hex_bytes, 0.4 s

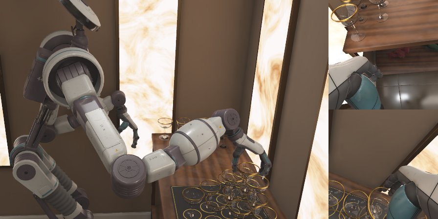R 373 787 1315, 0 100 0, 99 0 -12, 87, tips 21 4 153, 30 112 155, 5 110 155. L -195 985 1907, -31 87 -39, -81 -46 -37, 119, tips 21 14 152, 30 -130 154, 6 -130 154. Base. Camera 1732, 1 38 93, 100 -4 0

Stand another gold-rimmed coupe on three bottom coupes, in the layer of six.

8008007CD8008008000377FF7717FA7F48847FE7FF8B47FE800800800800800800000800800800800800800800800800800800800
